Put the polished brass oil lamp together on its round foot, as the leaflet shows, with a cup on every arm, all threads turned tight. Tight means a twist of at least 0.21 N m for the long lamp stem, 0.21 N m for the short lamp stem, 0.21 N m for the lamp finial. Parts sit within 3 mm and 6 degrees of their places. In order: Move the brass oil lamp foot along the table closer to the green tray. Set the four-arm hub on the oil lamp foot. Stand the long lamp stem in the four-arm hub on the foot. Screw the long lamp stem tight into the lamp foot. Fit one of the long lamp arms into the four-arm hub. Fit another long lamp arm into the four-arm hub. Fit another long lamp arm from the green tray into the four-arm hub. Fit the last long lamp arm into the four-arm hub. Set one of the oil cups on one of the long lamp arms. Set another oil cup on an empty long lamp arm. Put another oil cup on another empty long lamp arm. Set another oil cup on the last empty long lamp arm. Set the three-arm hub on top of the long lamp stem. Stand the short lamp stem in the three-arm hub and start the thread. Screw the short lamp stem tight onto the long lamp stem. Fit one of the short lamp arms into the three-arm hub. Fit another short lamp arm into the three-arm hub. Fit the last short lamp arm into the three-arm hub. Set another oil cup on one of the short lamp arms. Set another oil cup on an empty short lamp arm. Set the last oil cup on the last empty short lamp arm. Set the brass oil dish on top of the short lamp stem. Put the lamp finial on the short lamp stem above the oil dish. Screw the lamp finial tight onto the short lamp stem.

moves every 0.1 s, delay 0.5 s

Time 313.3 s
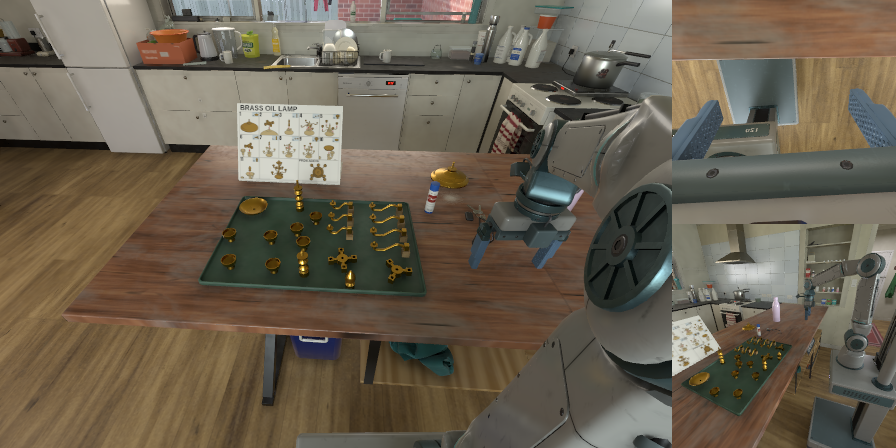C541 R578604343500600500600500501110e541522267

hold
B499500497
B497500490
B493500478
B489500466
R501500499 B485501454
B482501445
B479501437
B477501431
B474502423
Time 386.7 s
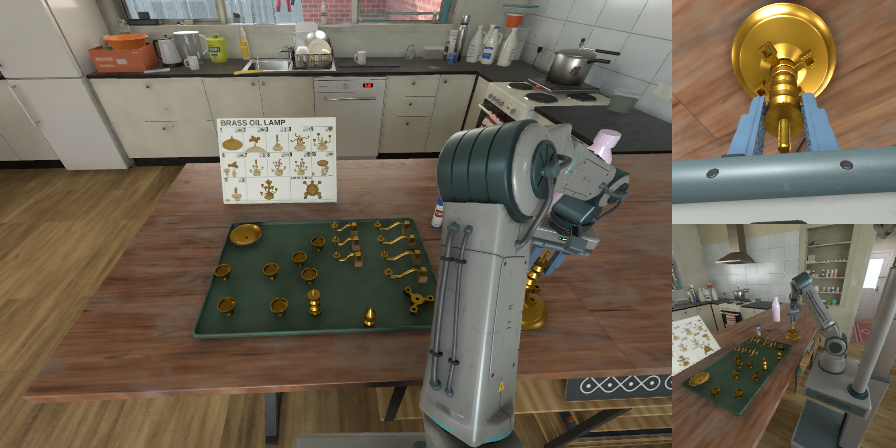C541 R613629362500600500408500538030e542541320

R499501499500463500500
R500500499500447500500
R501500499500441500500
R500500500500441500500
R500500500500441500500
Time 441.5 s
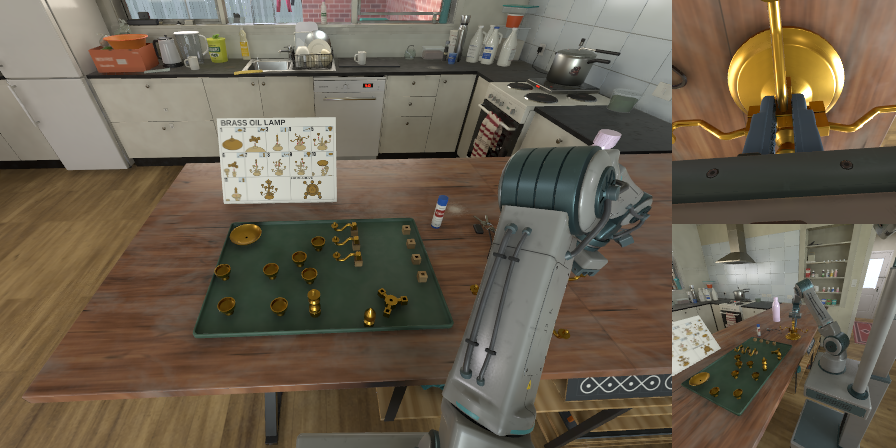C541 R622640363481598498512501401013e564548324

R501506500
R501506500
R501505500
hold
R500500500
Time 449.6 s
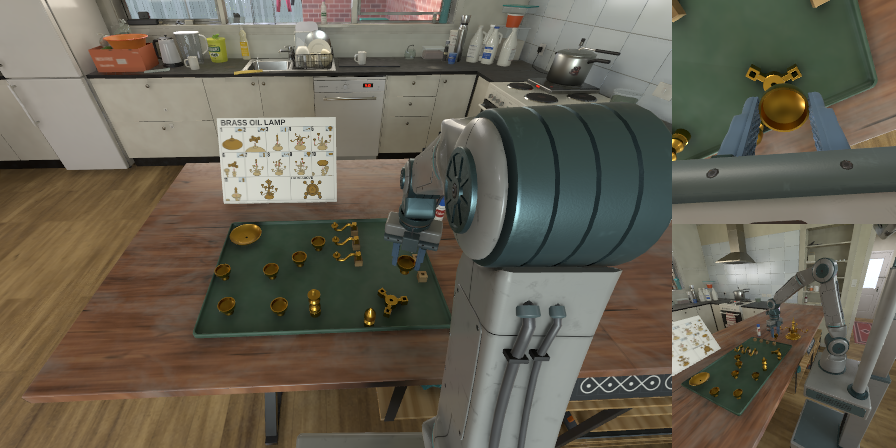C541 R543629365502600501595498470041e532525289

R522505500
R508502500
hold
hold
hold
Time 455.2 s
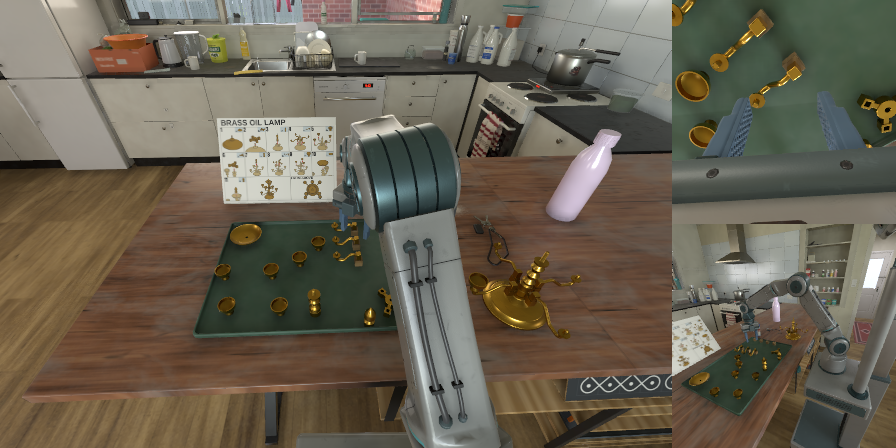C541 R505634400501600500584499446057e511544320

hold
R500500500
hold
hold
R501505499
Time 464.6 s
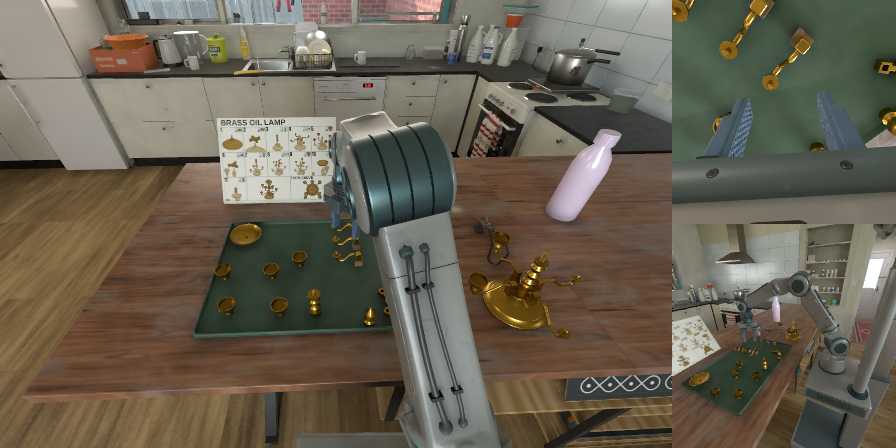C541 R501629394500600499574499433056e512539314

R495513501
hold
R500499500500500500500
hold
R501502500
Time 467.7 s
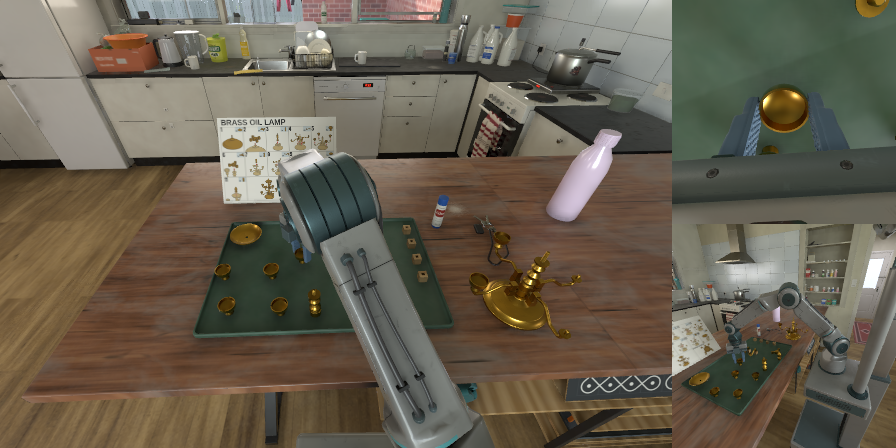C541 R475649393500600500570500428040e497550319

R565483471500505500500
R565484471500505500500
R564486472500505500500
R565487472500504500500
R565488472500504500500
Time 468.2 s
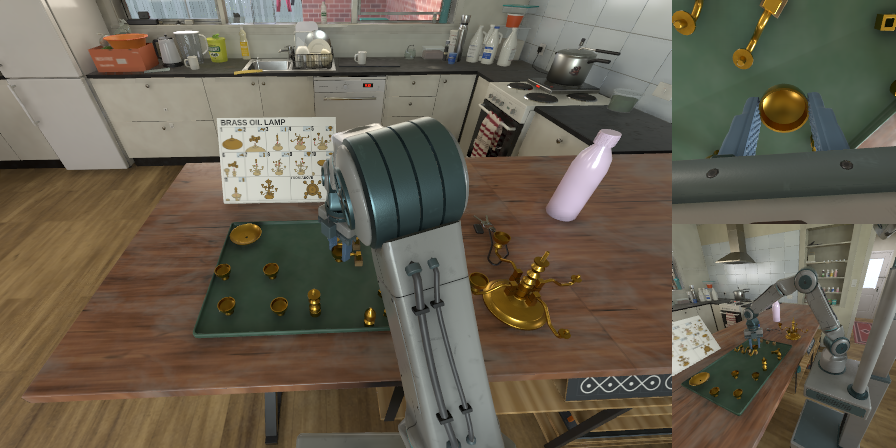C541 R504636380499600501565501424040e512535305

R565489471500504499500
R565490471500504499500
R565491471500504500500
R565492472500505500500
R565494472500505500500
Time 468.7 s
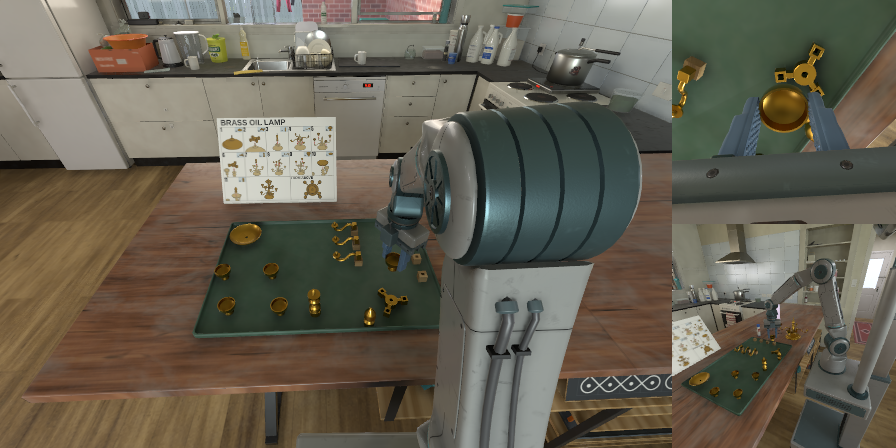C541 R536629366499600502559502419040e528526291

R565495471500504499500
R565496471500504499500
R565498471500505500500
R565500472501505500500
R565504472501504499500e511506526
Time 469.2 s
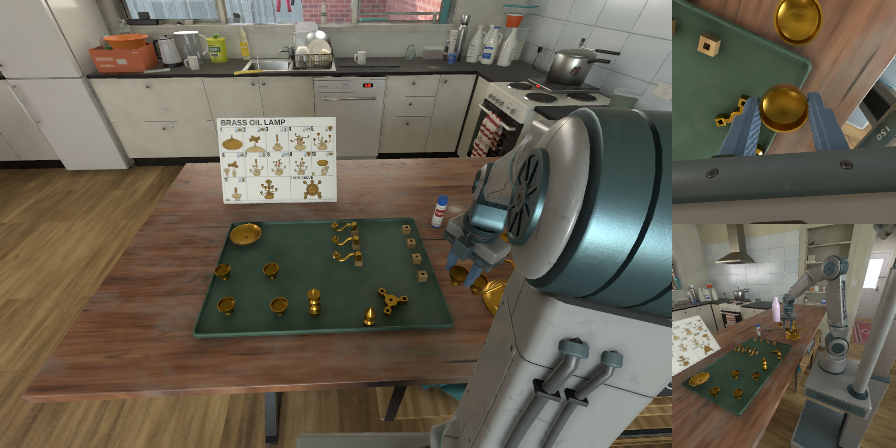C541 R571624351499600503552503414040e538523280

R562508473500504499500e515509531
R548514479500503499500e517510530
R533518486
R516513493500501499500
hold
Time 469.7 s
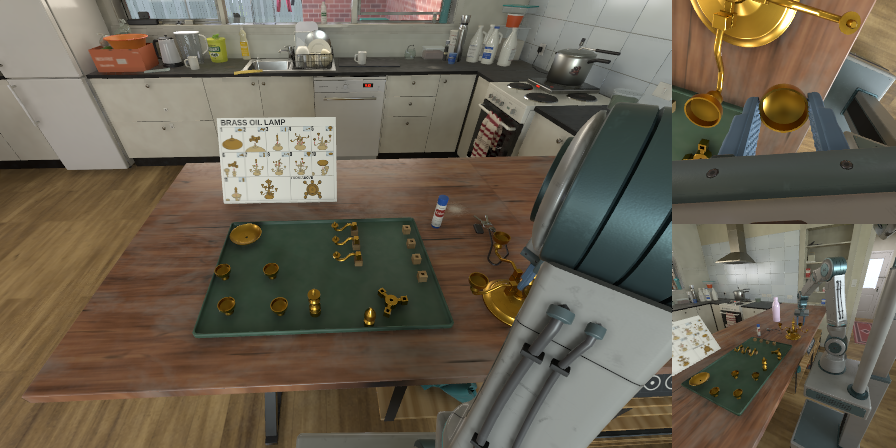C541 R601623338499600504546504411040e543524283

R500500500
hold
hold
R499500500
R497501500
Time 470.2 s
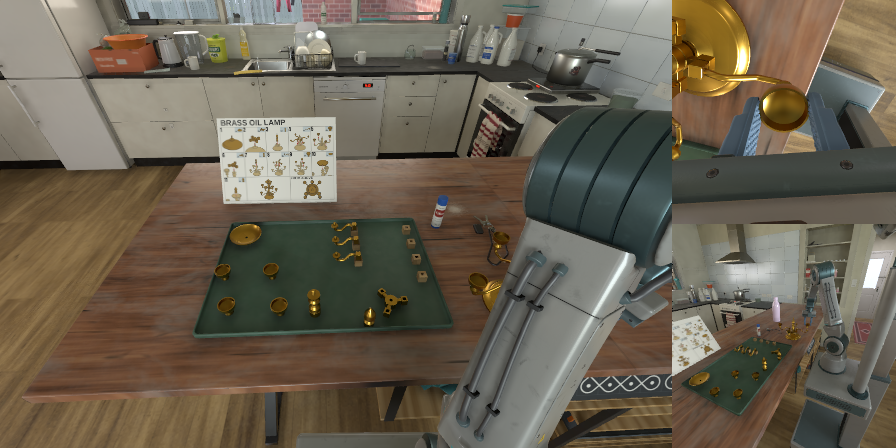C541 R619630330499600504542504409040e550528295

R496503499
R496503499500500501500
R496504499
R498504499
R499505499
R500505500
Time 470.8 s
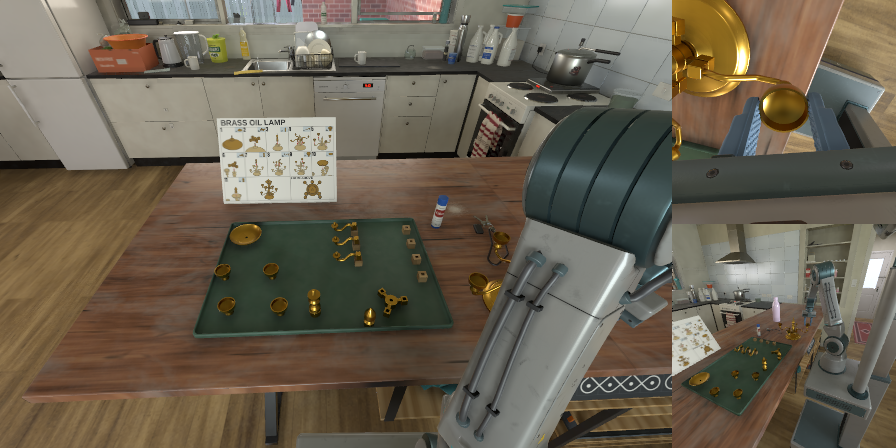C541 R618630330500600504542504409040e549528295

R500506500
R500505500
R500505500
R500505500
R500505500
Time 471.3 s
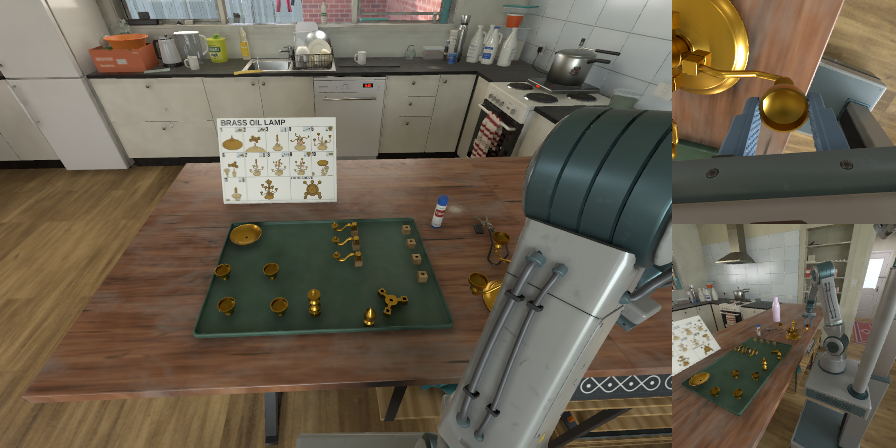C541 R617632330499600504542504409040e550528295

R500505500
R500504500
hold
hold
R500500500
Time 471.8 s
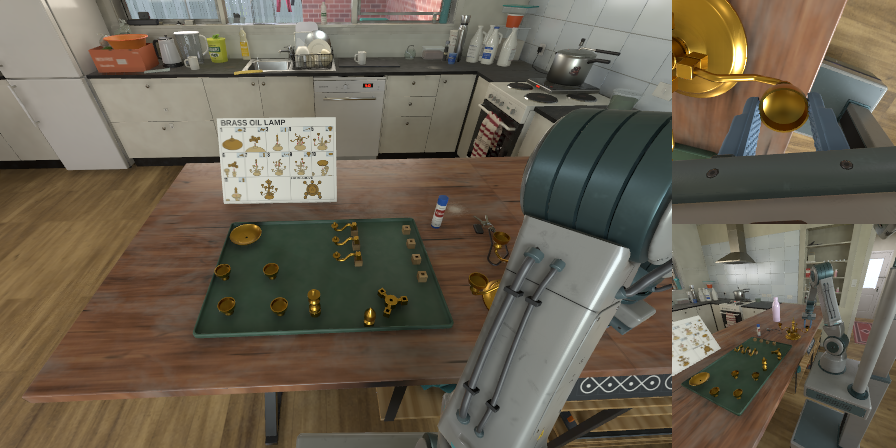C541 R617635330499600504542504409040e550529297

hold
hold
R500500500
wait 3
R500500500
R500500500500500500516
hold
hold
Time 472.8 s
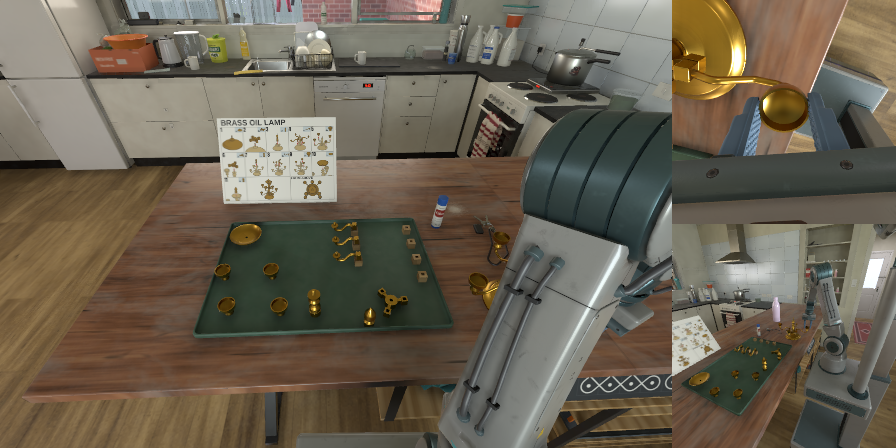C541 R617636330499600504542504409040e551529298

hold
R500498500
R498489500
R493479501
R476474504
R457476507500499500500
R441482510
R434487511
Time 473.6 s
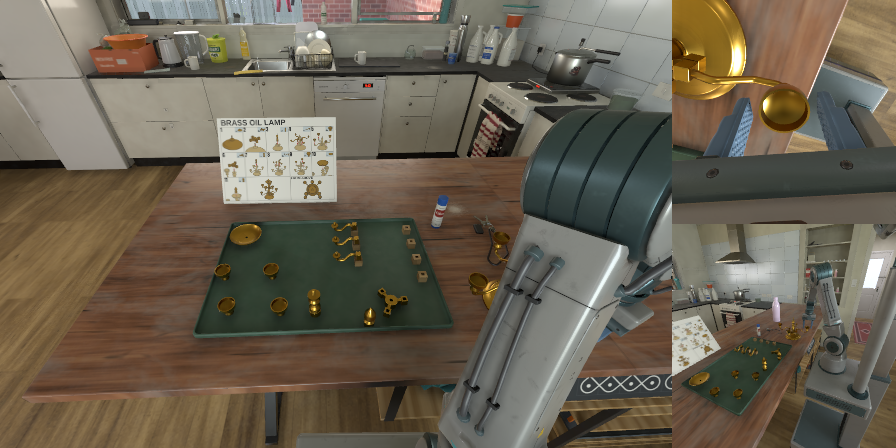C541 R617636330499600504542504409056e551529298

R430492512499499500500
R429495512
R428497512
R428498511
R428500511499499501500
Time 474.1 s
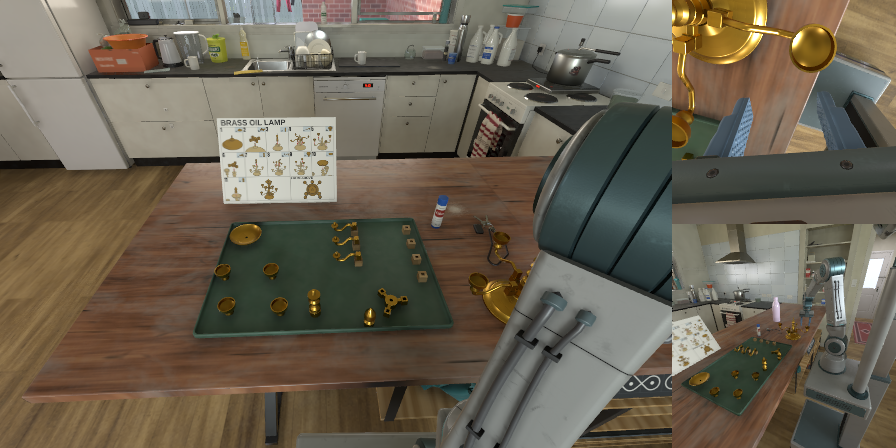C541 R602625332499600504543504410056e543523281

R429502512
R429504513499499501500
R428505512
R428506512
R428507512500499501500
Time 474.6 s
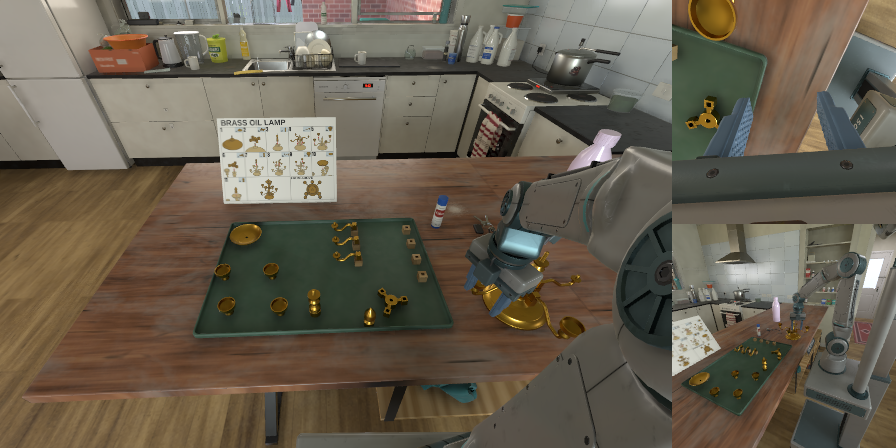C541 R567623338500600503544503410056e542522263

R429508513499499501500
R428510512
R429512513
R429514512500499501500
R430517512
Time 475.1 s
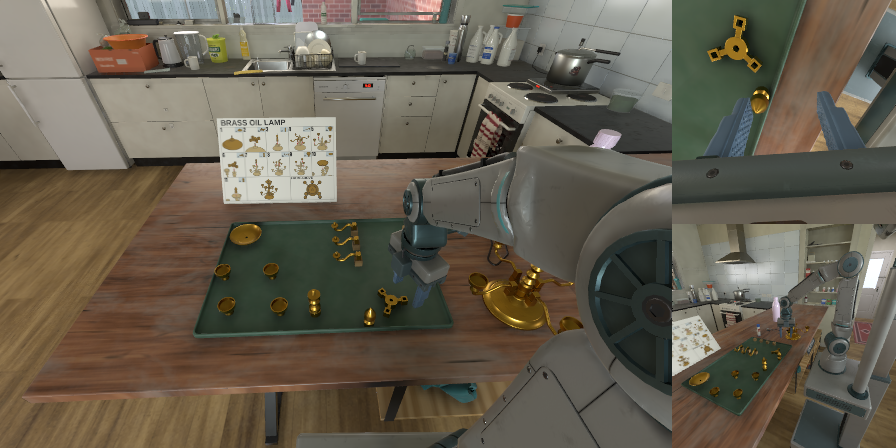C541 R528625344500600502545502411056e537522268

R431521512499499500500
R433527512e457518534
R440532511e456520531
R456534508
R475531506
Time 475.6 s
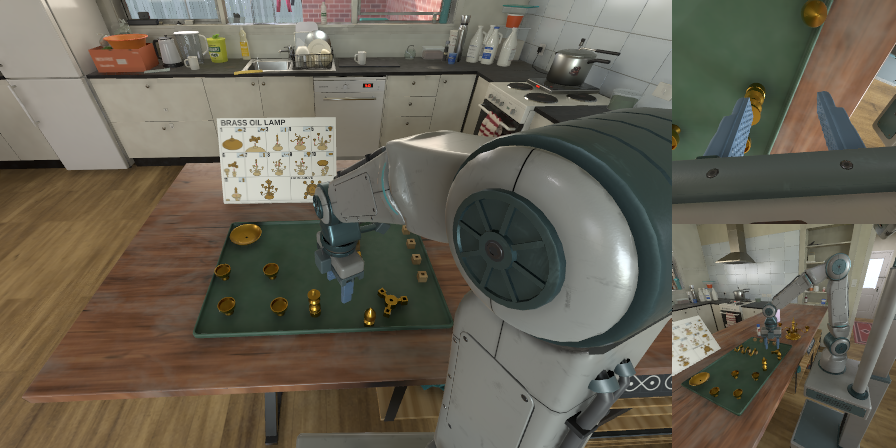C541 R497629349500600501546501411056e527523280

R490520503
R497508501
hold
hold
hold
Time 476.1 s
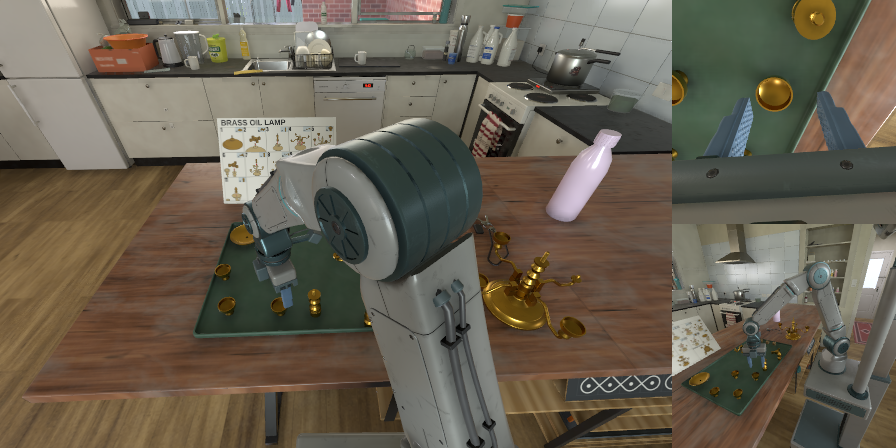C541 R466642353501600500547500412056e508532296

hold
R501508501500499501500
R501516502
R501521501
R500519501
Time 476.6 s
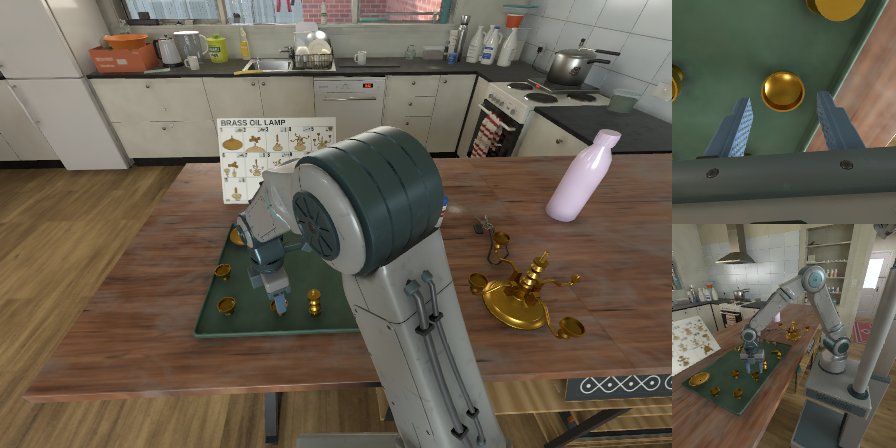C541 R464648354500600500547500412056e505534298

R501512500
hold
hold
hold
R500500500500500500460
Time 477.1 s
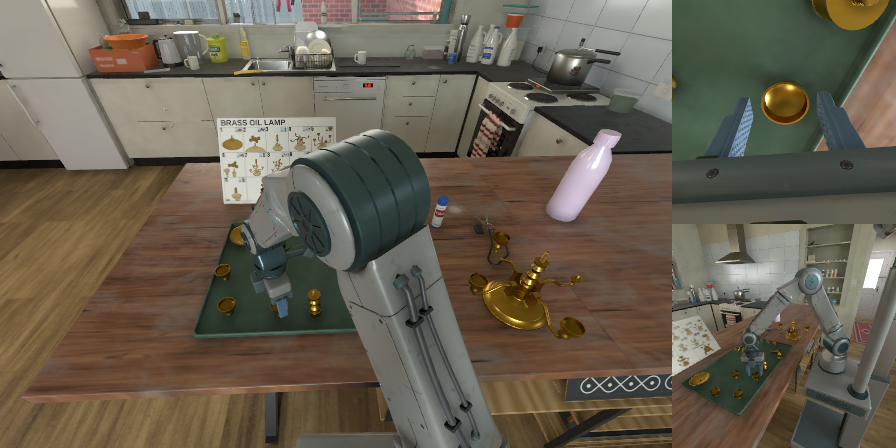C541 R464654354500600500548500412056e503536301

R500500500500500500460
R500500500500500500460
R500500500500500500490
R500500500500500500490
R500500500500500500490
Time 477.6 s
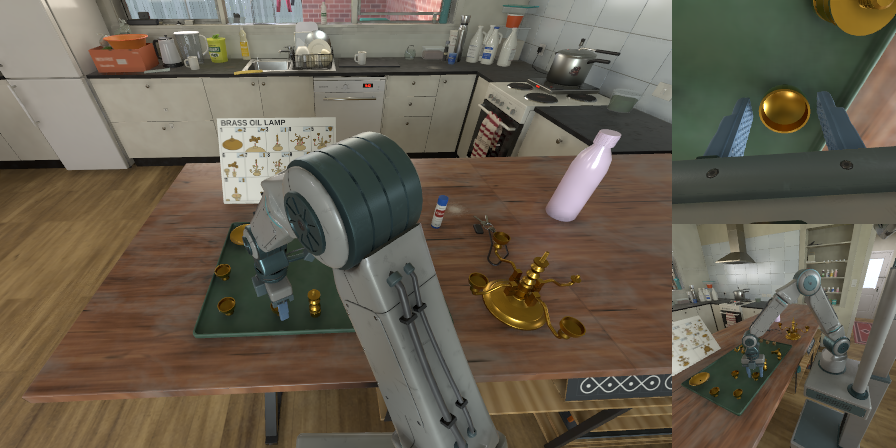C541 R464656354500600500548500412056e502537302

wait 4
R500486500
R501470500
R509453500
R520445501
R534445503500499500500
R545450503500498500500
R554459503499498500500
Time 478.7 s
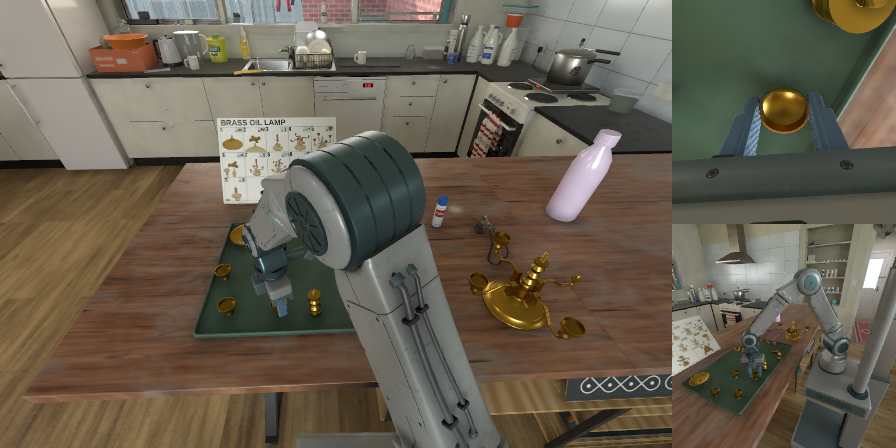C541 R464651354500600500548500412040e504535300

R559464504499498500500
R562469504500497500500
R564472504500497500500
R565476504500497500500
R566479505500498500500
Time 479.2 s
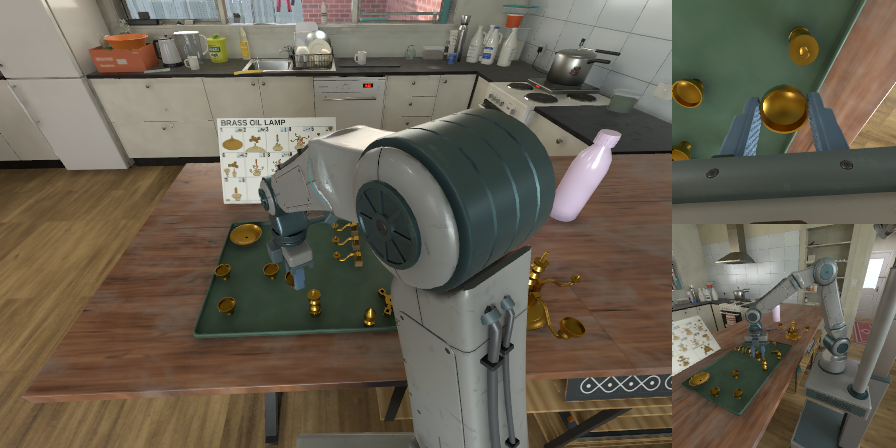C541 R478628355499600501549501413040e516527290

R566481504500497500500
R567482504500497500500
R567485505500497500500
R568486505500498500500
R568488505500498500500
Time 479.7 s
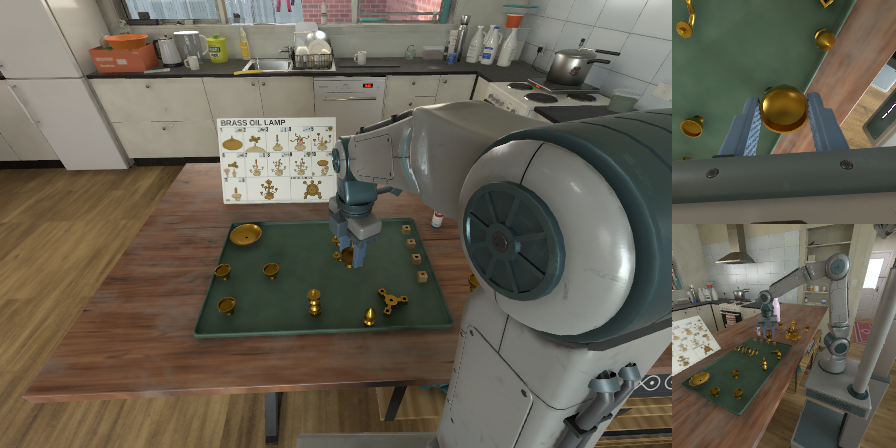C541 R509613358498600500553501415040e530523279

R568490504500497500500
R568492504
R569493505500497500500
R569495505500497500500
R569497505500497500500
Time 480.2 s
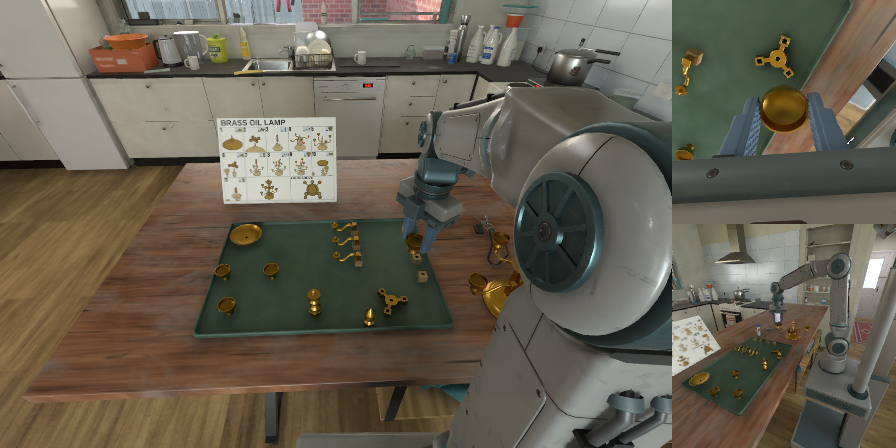C541 R546605360497600500557502418040e537522276

R569500504500498500500
R569502504500498500500
R569505504500497499500
R568507505500497499500
R567511505500497500500
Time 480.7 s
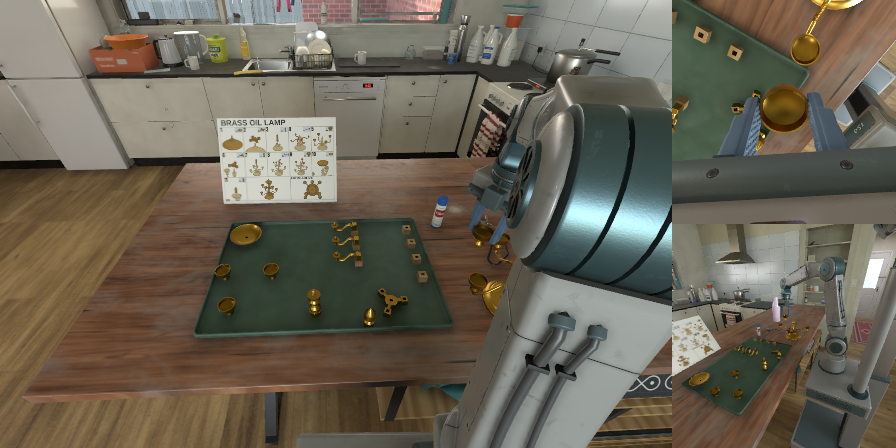C541 R577602362496600500561502421040e539524285

R567515505
R565522504501498500500e540531533
R561528504501497500500
R553538504
R544546503500498499500
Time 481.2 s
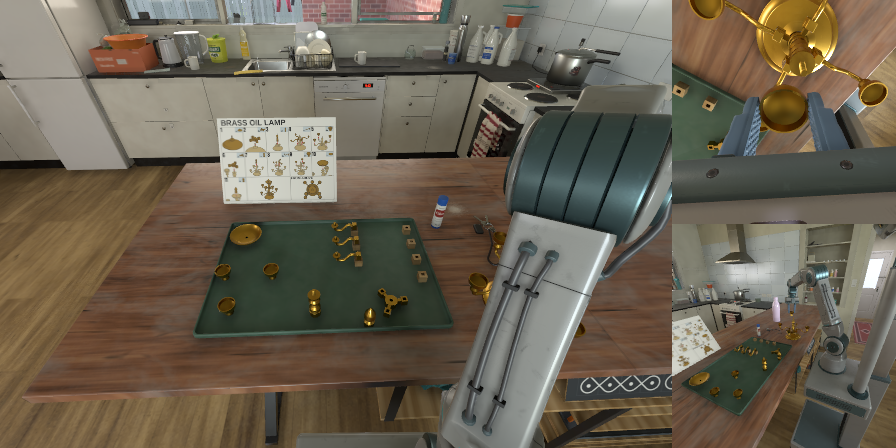C541 R611604365496600499565502424040e550531303

R528545502
R513537501
R503521501
R500508500500500500500
hold
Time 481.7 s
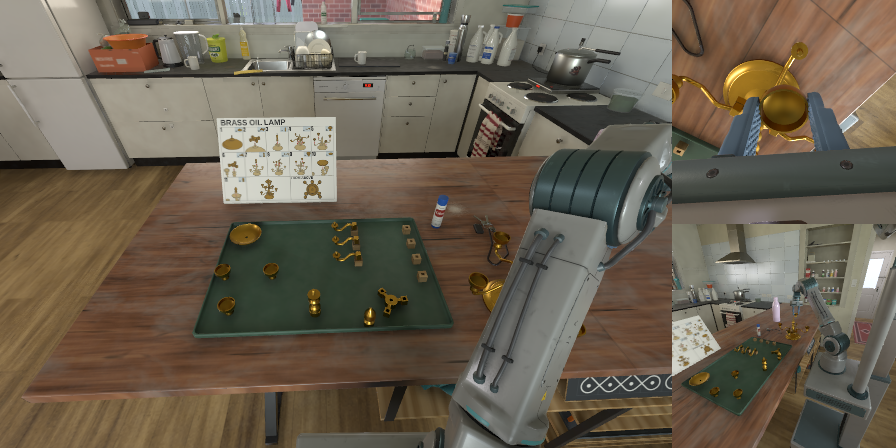C541 R641618367494600499568503427040e570546318

hold
hold
hold
hold
R498501499
R497502499
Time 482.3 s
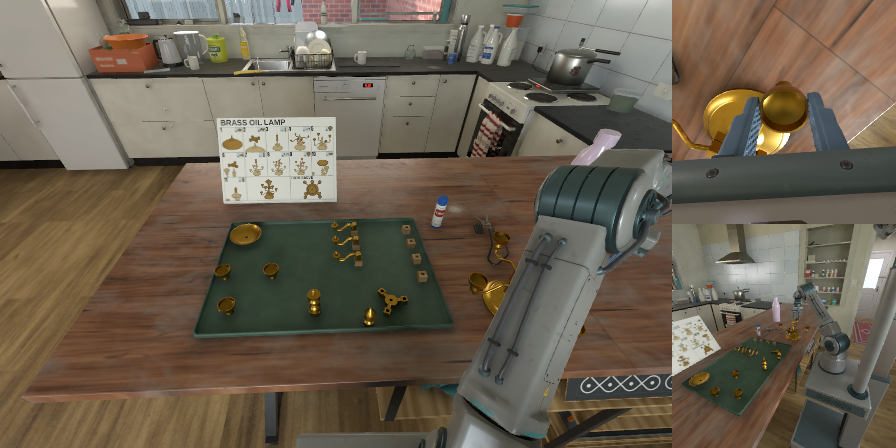C541 R647630367495600499568503427040e577554322

R496503498
R497504499
R498505499
R499505500
R500505500
R500505500
R500506500
R500506500
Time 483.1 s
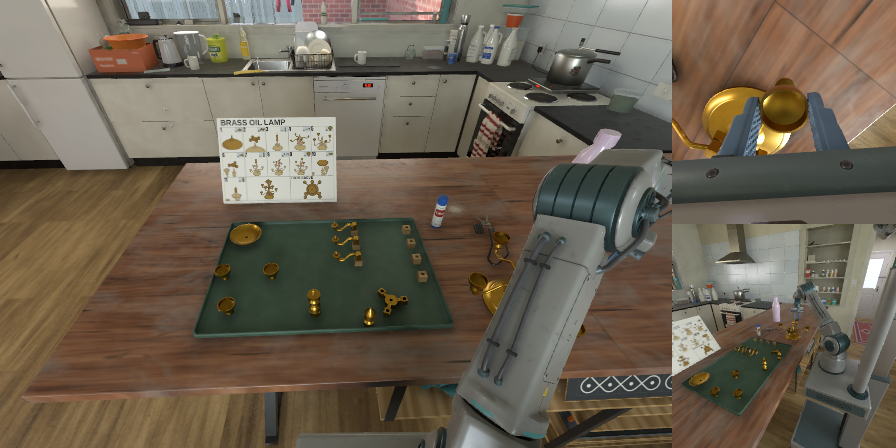C541 R646632367495600499568503427040e576553322

R500505499
R499505499
hold
hold
hold
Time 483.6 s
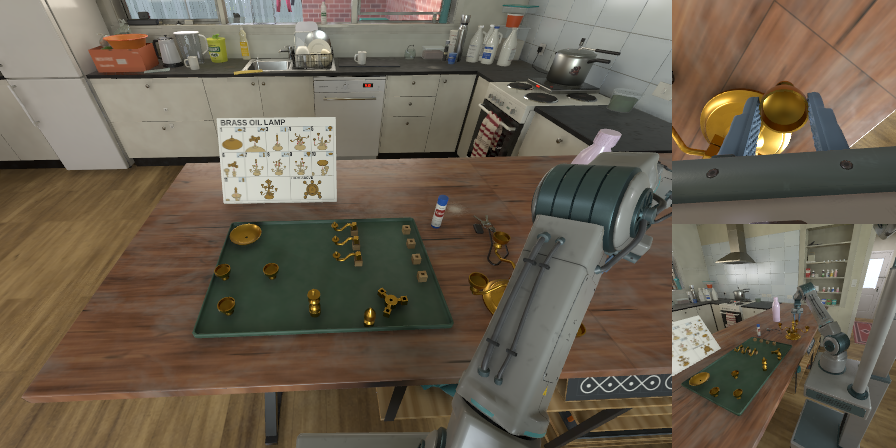C541 R646635367495600499568503427040e576554323

R500500500
hold
R500500500
hold
hold
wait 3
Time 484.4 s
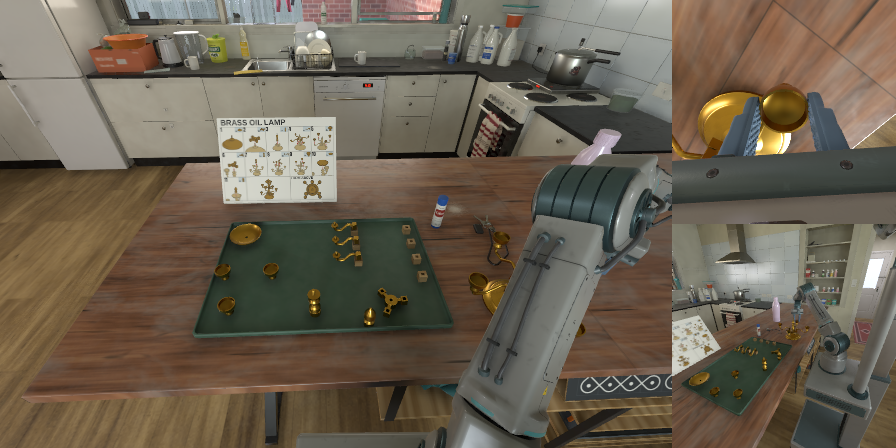C541 R646636366495600499568503427040e576554323

R500500500500500500517
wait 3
R500497500
R499486500
R497472500
R489455500
R479447499500500500516
R463449499501501499500
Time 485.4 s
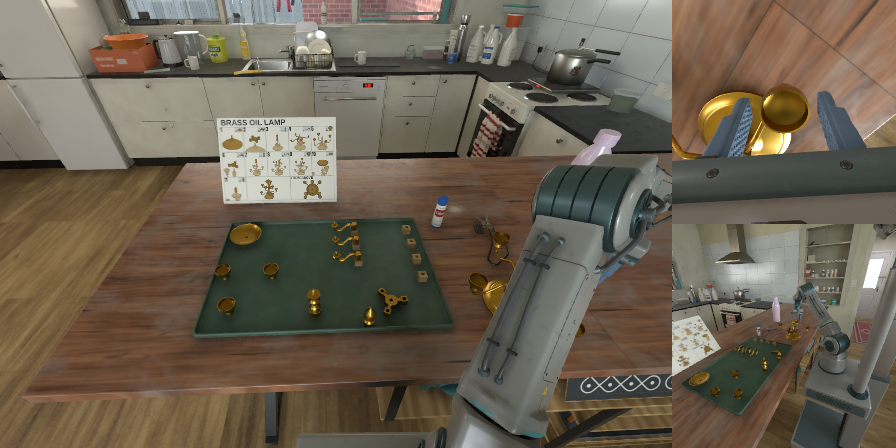C541 R646636366495600499568503427057e576554323

R450459499500502499500
R439473499500502500500
R436485499500502500500
R434495498500502500500
R433501499500502499500
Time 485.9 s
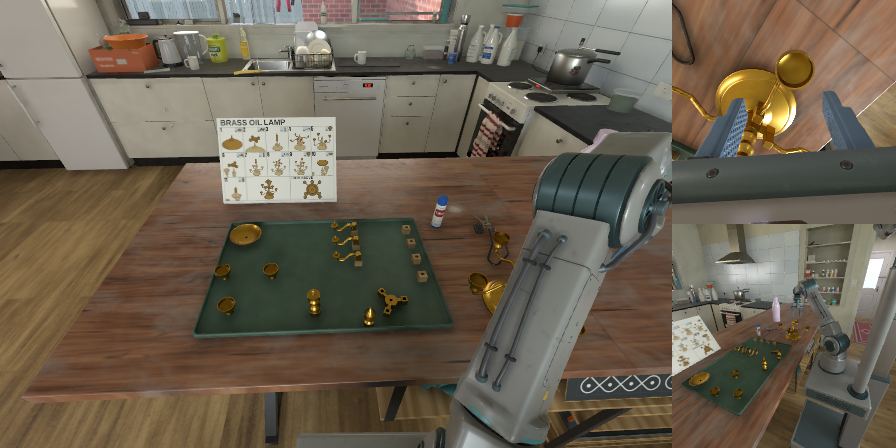C541 R640618366495600500568503427073e572548319

R432507499499502500500
R433512499499502500500
R435516499500502500500
R435519499500502500500
R436522499500502500500
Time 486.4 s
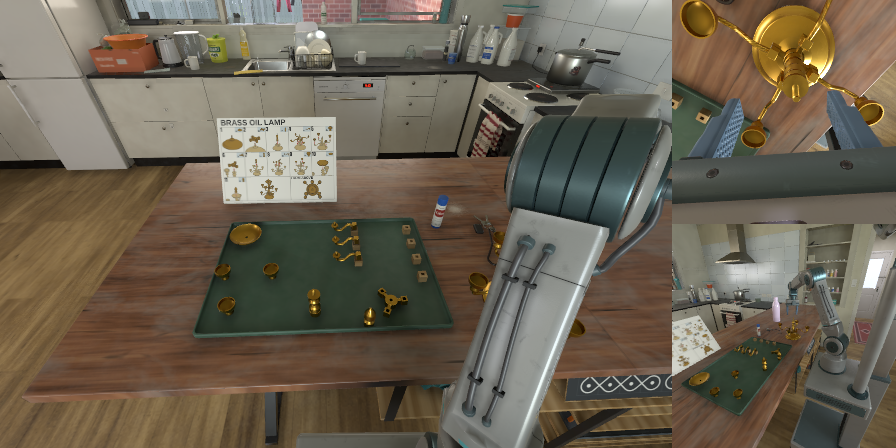C541 R610608365497600501566502425073e552533306

R437525499500502500500
R439528499500502499500
R440531499500502499500
R442535499500502500500
R445539499500502500500
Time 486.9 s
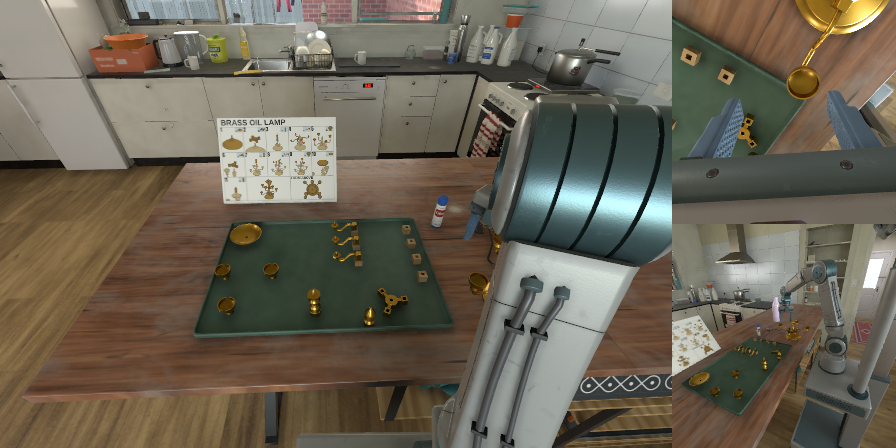C541 R573617365498600500562501422073e539526291

R451543499500502500500
R458546499e479510524
R472543500
R485534500
R495518500
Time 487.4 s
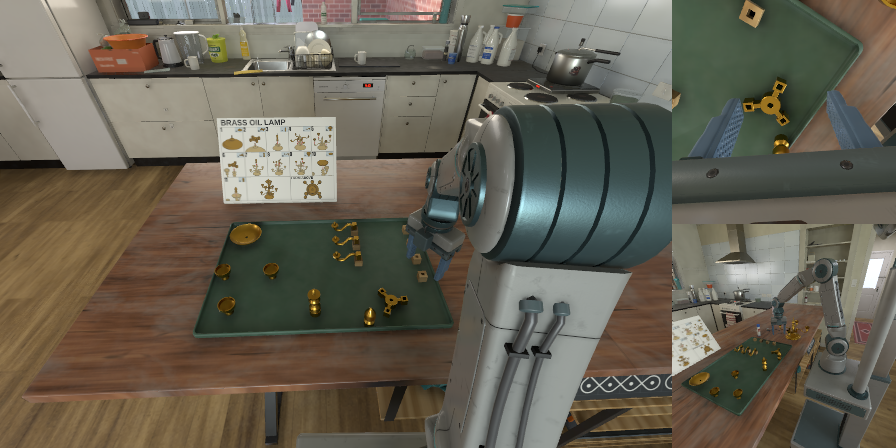C541 R547631364500600500560501420073e534525290

R499506499
R500500500
R500500500500501500500
hold
hold
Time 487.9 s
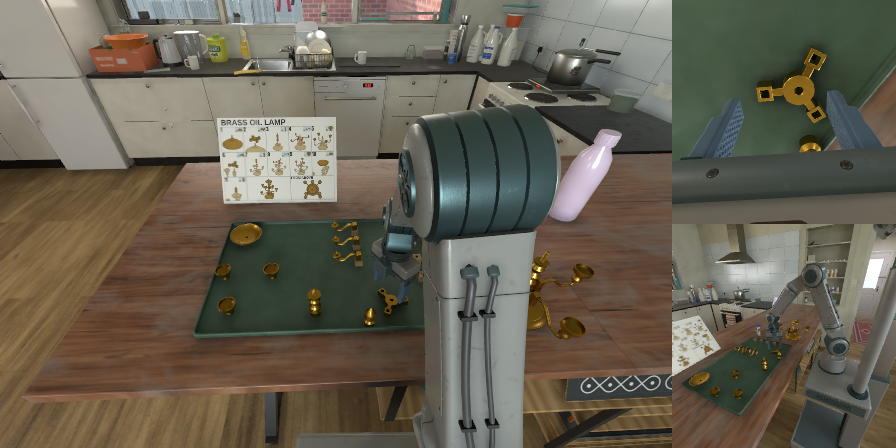C541 R531651364500600500559500419073e525530301

R500501500
R501508500500498500500
R502517499500497500500
R502521499
R501520499
R500512500
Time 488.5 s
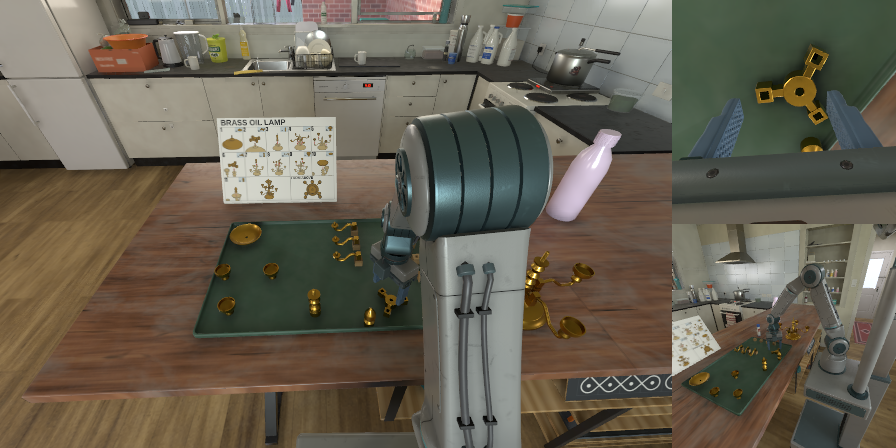C541 R531651364500600500558500419073e525530302

R500505500
hold
R500500500500500500460
R500500500500500500460
R500500500500500500460
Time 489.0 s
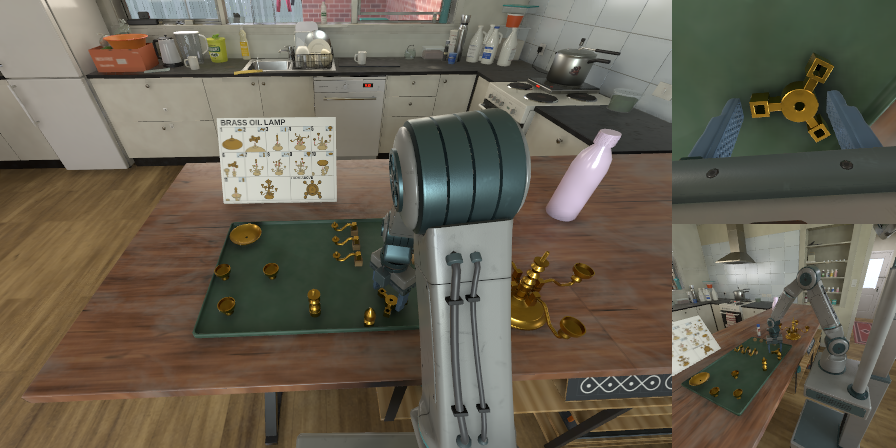C541 R532659363500600500560500420073e524533307

R500500500500500500490
R500500500500500500490
R500500500500500500490
hold
hold
